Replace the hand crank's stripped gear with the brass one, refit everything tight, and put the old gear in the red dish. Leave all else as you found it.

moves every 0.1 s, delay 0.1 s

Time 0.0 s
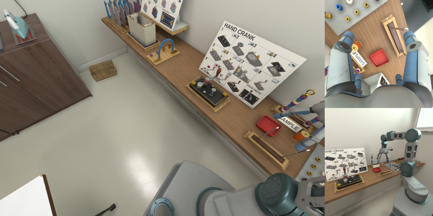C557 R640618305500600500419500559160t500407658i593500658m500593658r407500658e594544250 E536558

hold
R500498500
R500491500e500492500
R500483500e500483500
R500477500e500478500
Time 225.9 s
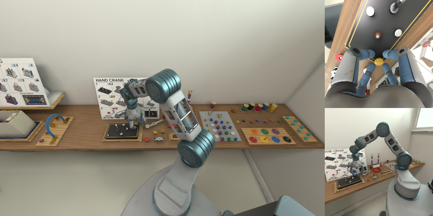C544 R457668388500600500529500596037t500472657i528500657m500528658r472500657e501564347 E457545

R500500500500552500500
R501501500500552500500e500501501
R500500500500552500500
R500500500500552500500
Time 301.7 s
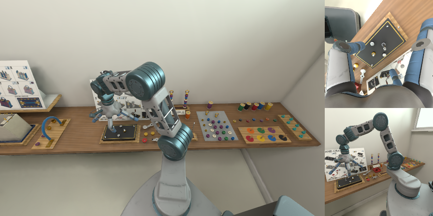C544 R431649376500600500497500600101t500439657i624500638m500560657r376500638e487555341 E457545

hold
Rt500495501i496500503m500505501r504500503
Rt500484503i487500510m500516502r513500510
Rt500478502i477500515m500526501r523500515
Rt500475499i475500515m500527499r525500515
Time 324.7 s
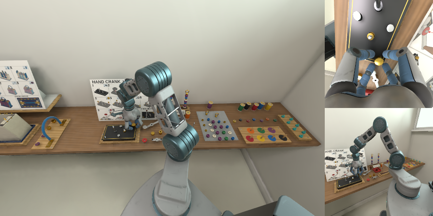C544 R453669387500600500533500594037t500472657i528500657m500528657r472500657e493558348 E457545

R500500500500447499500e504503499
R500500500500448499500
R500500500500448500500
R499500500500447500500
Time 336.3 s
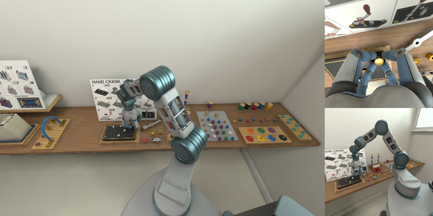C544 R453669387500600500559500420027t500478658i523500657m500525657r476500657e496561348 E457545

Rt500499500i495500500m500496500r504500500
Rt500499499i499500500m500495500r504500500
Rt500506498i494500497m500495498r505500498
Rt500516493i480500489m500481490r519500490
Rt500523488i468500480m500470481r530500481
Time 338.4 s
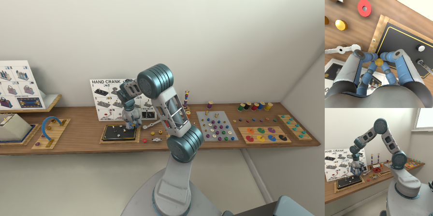C544 R453670386500600500411500545017t500483657i518500657m500519657r482500656e494560348 E457545

R499499501500553500500e500500500
R499499501501553500500
R499499501501553500500
R500499501500553500500
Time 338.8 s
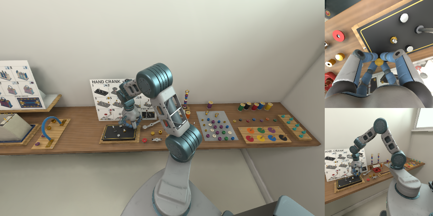C544 R453670386500600500469500595017t500483657i518500657m500519657r482500656e493559348 E457545

R500499501500553501500i466501477r532501478
R500499501501554500500i466501477r532501478
R500499501500554500500i466501477r532501478e500500500
R500499501500553500500i466502477r532502478
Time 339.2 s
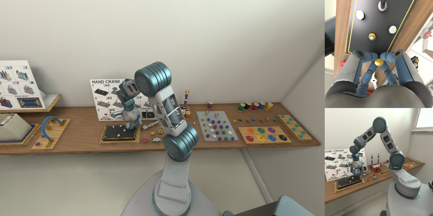C544 R453670386500600500546500589017t500483657i518500657m500519657r482500656e492558348 E457545

R500499501500553500500i467502477r532502478
R500499501500553500500i466502477r532502478
R501499501500553500500i467502477r532502478
R501499501500553500500i467502477r532502478
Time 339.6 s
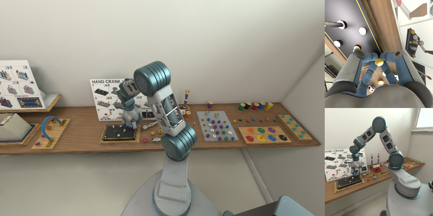C544 R453670387500600500595500530017t500483657i518500657m500519657r482500656e492557348 E457545

R501499500500541499500i467502477r532502478
R501499500500520499500i467502477r532502478
R501499500500506500500i467502477r532502478
Rt500522487i469502480m500470480r529502481
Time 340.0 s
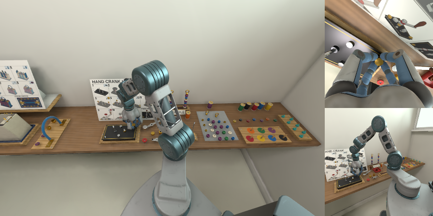C544 R453670387500600500599500483017t500483657i518500657m500519657r482500656e490556348 E457545

Rt500520489i473502483m500473483r526502484
Rt500510495i485501493m500486493r514501493
Rt500501500i499500500m500499500r501500500
Rt500498500i502500500m500502500r498500500
Rt500496499i504500499m500504499r496500499
Rt500492499i507500499m500508499r493500499
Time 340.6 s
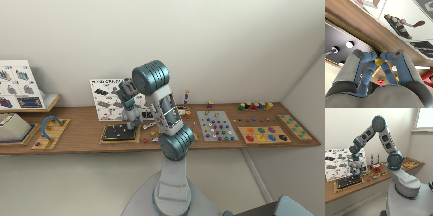C544 R453669387500600500599500483020t500481658i519500658m500521657r480500657e490556348 E457545

R500500500t500491500i508500500m500507500r492500500
Rt500494501i505500501m500504501r496500501
Rt500498501
R500500500500488500500
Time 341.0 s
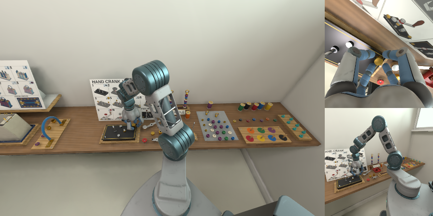C544 R453669387500600500599500483037t500472657i527500657m500528657r472500657e490556348 E457545

R500500500500467500500t500501500e505503501
R500499500500452500500
R500499500500447500500
R499500500500447500500
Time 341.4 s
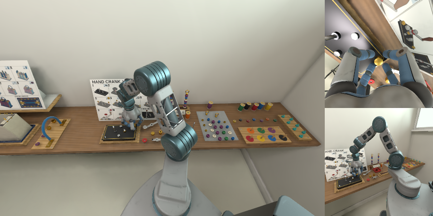C544 R453670387500600500597500524037t500472658i528500658m500528657r472500657e492558348 E457545

R499500500500447500500
R501500500500447500500
R501500500500447500500
R500500500500447500500
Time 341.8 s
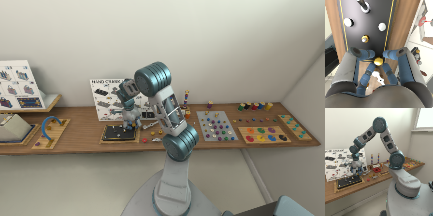C544 R453670387500600500551500586037t500472658i528500658m500528657r472500657e492558348 E457545

R499500500500447500500e504504500
R500500500500448500500
R501500500500448500500
R500500500500447500500
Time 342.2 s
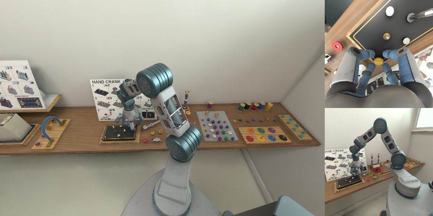C544 R453670387500600500475500597037t500472658i528500658m500528657r472500657e494559348 E457545

R499500500500447500500
R500500500500447500500
R500500500500447500500
R500500500500447500500
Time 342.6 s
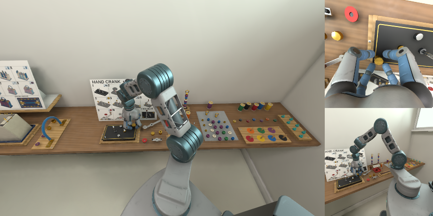C544 R453670387500600500414500551037t500472658i528500658m500528657r472500657e494559348 E457545

R500500500500447500500e502503500
R500500500500447499500
R500500499500447499500
R499500500500447500500
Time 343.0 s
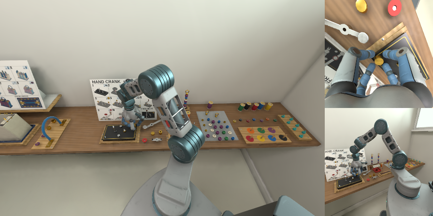C544 R453670387500600500401500484037t500472658i528500658m500528657r472500657e495560348 E457545

R500500500500447501500
R501500500500448500500
R500500500501448500500e503503498
R499500500501447500500
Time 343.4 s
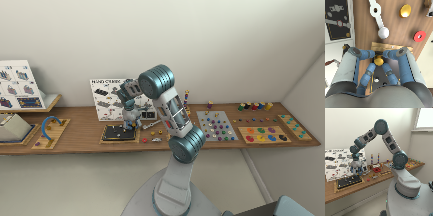C544 R453670387500600499449500414037t500472658i528500658m500528657r472500657e495561348 E457545

R500499500500447500500
R500499500500447500500
R500500500500447500500
R500500499500459500500
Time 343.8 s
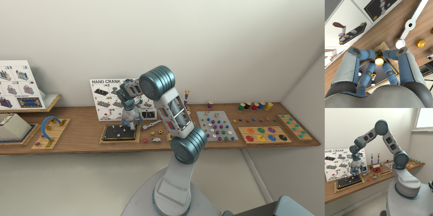C544 R453669387500600500526500403037t500472658i528500658m500528657r472500657e496561348 E457545

R500500500500480500500
hold
R501500500500500500500
hold
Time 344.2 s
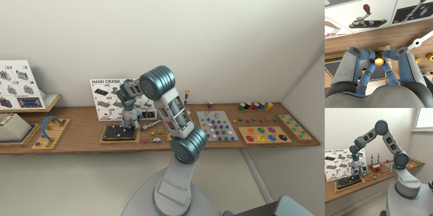C544 R453669387500600500559500420037t500472658i528500658m500528657r472500657e496561348 E457545

Rt500505500i494500500m500495500r505500500
hold
Rt500505500i494500500m500495500r505500500
Rt500505500i494500500m500495500r505500500
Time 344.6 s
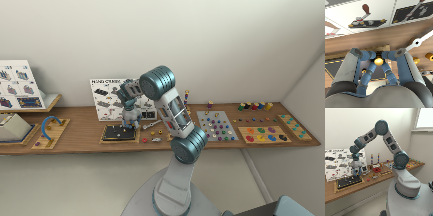C544 R453669387500600500559500419029t500476658i523500658m500524657r476500657e496561348 E457545

Rt500505500i494500500m500495500r505500500
Rt500505500i494500500m500495500r505500500
Rt500501499i498500499m500499499r502500499
Rt500512493i481500489m500482490r518500490
Rt500523486i465500476m500467478r534500477
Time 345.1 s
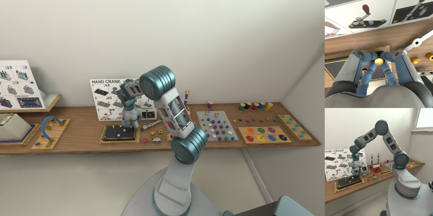C544 R453669387500600500559500419021t500480658i519500659m500521658r479500658e496561348 E457545

Rt500529480i457500465m500458467r543500466
R500499500500511500500t500528481i458500466m500459468r542500467
R500499500500532500500t500528482
R500499500500547500500e503501499
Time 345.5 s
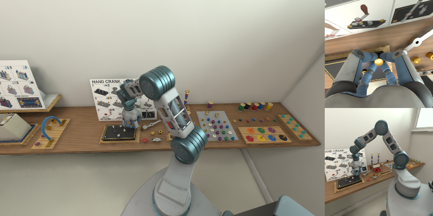C544 R453670387500600500558500418017t500483656i517500657m500518656r481500657e496561348 E457545

R499499500500552500500
R499499500501552500500
R499499500500552500500
R499499500500553500500
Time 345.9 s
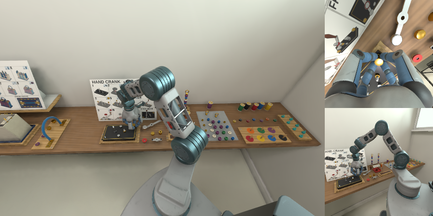C544 R453670387500600500484500401017t500483656i517500657m500519656r481500657e495562348 E457545

R499499500500553500500
R499499500501552500500
R499499501501552500500
R499499501500552500500
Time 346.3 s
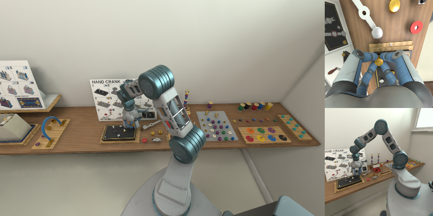C544 R453670386500600500425500433017t500483656i517500657m500518656r481500657e495561348 E457545

R499499501500552500500e500500500
R500499501500552500500
R500499501500553500500
R500499501500553500500
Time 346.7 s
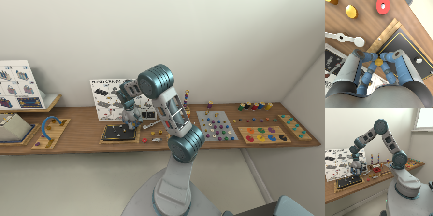C544 R453670386500600500400500504017t500483656i517500657m500518656r481500657e494560348 E457545

R500499501501553500500
R500499501501552500500
R500499501500552500500e501500500
R500499501500553500500
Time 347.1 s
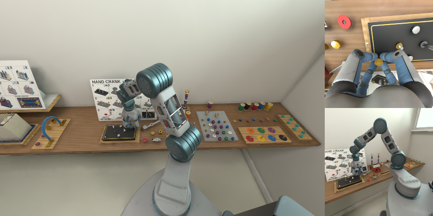C544 R453670386500600500439500579017t500483656i517500657m500518656r481500657e493559348 E457545

R500499501500553500500
R500499501500553500500
R501499501500552500500
R501499501500552500500
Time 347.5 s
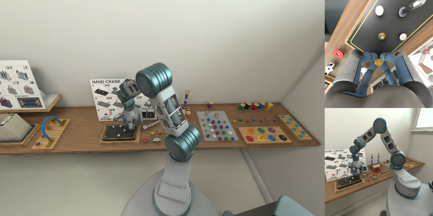C544 R453670387500600500512500599017t500483656i517500657m500518656r481500657e493559348 E457545

R501499500500553500500
R501499500500554500500e500499500
R501499500500554499500t500527483
R501499500500553500500
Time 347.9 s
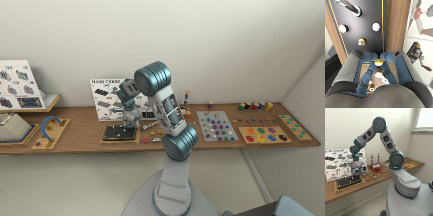C544 R453670387500600500571500570017t500483656i517500657m500519656r481500657e492558348 E457545

R500499501500554500500
R500499501500555500500
R500499501500555500500
R500499500500543500500
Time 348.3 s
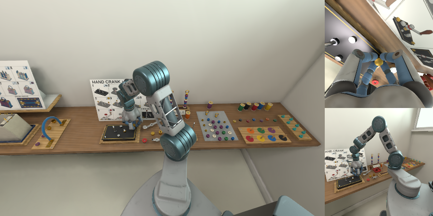C544 R453670387500600500600500501017t500482656i517500657m500519657r481500657e491557348 E457545

R501499499500523500500
Rt500523485i462500469r546500465e503502499
Ri463501470m499457467
hold
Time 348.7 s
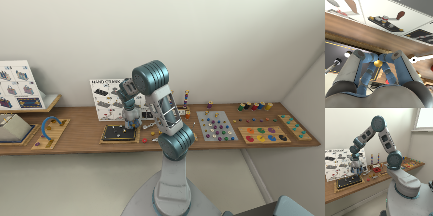C544 R453670387500600500589500455016t500485655i513500656m500520657r477500658e491557348 E457545

Ri464501471m499457467r547501464
Rt500512493i480501487m499476486r527501485
Rt500499500i499500500m500499500r499500500
Rt500498500i502500500m500502500r498500500
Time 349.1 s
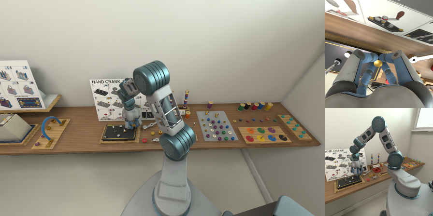C544 R453670387500600500589500454017t500484655i514500656m500521657r476500658e491557348 E457545

R499500496t500497500i504500500m500504500r497500500
Rt500493500i511500500m500507499r494500499
Rt500491500i512500500m500507499r495500499
Rt500492501i510500500m500503500r498500499
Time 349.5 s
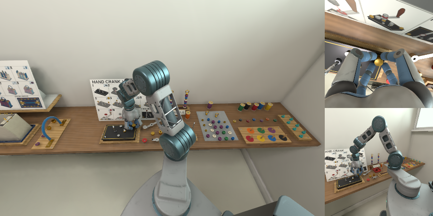C544 R453670387500600500589500453029t500478656i522500656m500526657r471500658e491557348 E457545

Ri504500501r501500500
Rt500499501r502500500
hold
R501500500
hold
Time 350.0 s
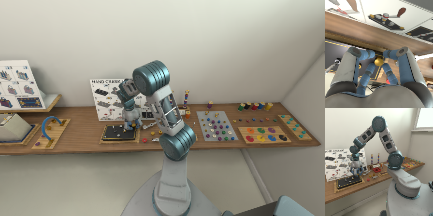C544 R453670387500600500589500454037t500472657i528500657m500528657r472500657e491557348 E457545

hold
R499491500
R500482500
R502480499500498500500
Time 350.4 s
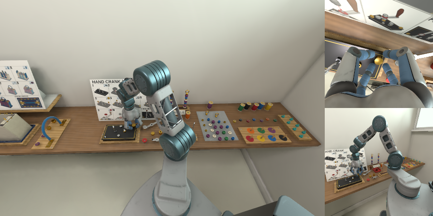C544 R453669387500600500589500454037t500472657i528500657m500528657r472500657e491556347 E457545

R506484498500493500500
R514489495499484500500
R522494493499474500500
R531498490500464500500
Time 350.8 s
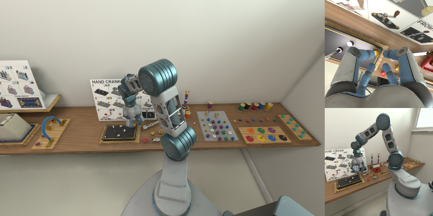C544 R457661385500600500595500469037t500472657i528500657m500528657r472500657e497553344 E457545

R537501488500457499500
R539502487500455499500
R538504487500455500500
R533504489500460500500
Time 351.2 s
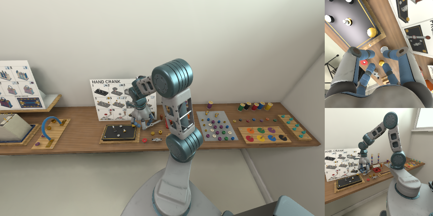C544 R470661381500600500597500523037t500472657i528500657m500528657r472500657e507551338 E457545

R528504491499467500500
R520504493499476499500
R514503495500483499500
R507501498500491500500
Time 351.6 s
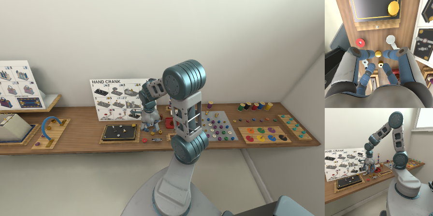C544 R483663376500600500572500569037t500472657i528500657m500528657r472500657e515550334 E457545

hold
hold
R500500500
hold
hold
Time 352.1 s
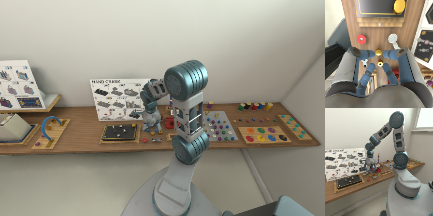C544 R484664376500600500569500573037t500472657i528500657m500528657r472500657e517549334 E457545

hold
R500512500
R500523500
R500528500
R500526499e490510515
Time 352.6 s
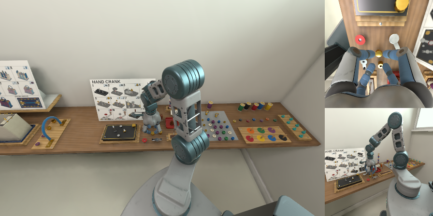C544 R485667376500600500569500572037t500472657i528500657m500528657r472500657e514551337 E457545

R500520499
R500513500
R500507500
hold
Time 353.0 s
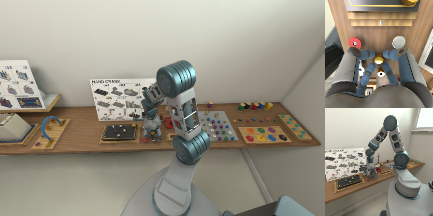C544 R484677376500600500569500572037t500472657i528500657m500528657r472500657e510554342 E457545

hold
hold
Rt500504500i495500500m500496500r505500500
hold
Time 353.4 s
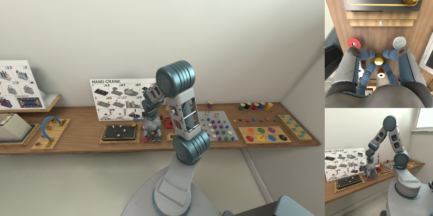C544 R485678376500600500569500572037t500472657i528500657m500528657r472500657e510554343 E457545

Rt500504500i495500500m500495500r505500500
Rt500505500i495500500m500495500r505500500
Ri495500500m500495500r505500500
Rt500505500i495500500m500495500r505500500
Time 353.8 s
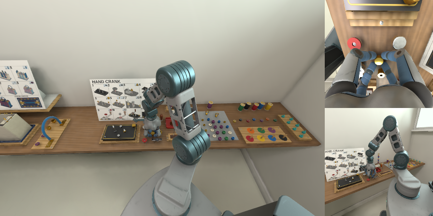C544 R485678376500600500569500572026t500477657i522500658m500523657r478500657e510554343 E457545

Rt500500501i499500500m500495500r501500500
Rt500505497i492500496m500493496r508500496
Rt500514492i478500488m500480488r521500488
Rt500522487i467500478m500469479r533500479
Rt500522487i465500476m500467477r534500477
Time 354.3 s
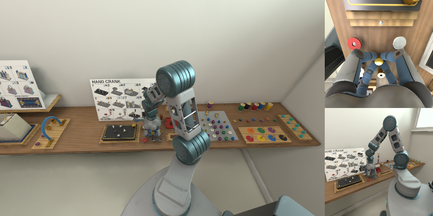C544 R485678376500600500569500572019t500481657i519500657m500519657r481500657e510554343 E457545

Ri466500477
hold
Rm500468478
hold
R500498500
R499489500500498500500
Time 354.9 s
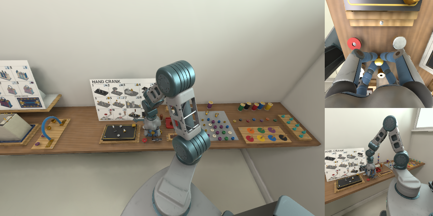C544 R485678376500600500569500572017t500482656i518500657m500518656r482500656e510554343 E457545

R497479500500494500500
R490471499500482500500
R482468498500469499500
R477471497500458499500
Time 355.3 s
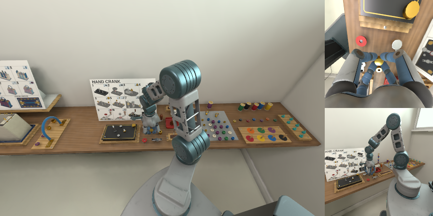C544 R482668376500600500554500584017t500482656i518500657m500518656r482500656e513551338 E457545

R475477496500452499500
R474483496500450499500
R473486496500450499500
R472488496499450499500
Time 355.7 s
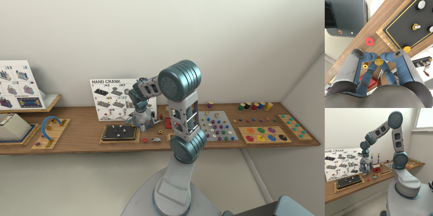C544 R473660374501600501496499600017t500482656i518500657m500518656r482500656e512550334 E457545

R473490496499450499500
R474492497499450500500
R474493496500449500500
R473494496500449499500
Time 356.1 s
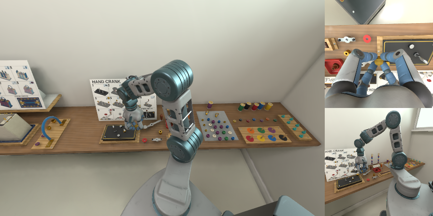C544 R460655373501600501423500564017t500482656i518500657m500518656r482500656e507550334 E457545

R473495496500450499500
R473496497500450499500
R474496496499450499500e485506504
R473497496499450499500e484508505
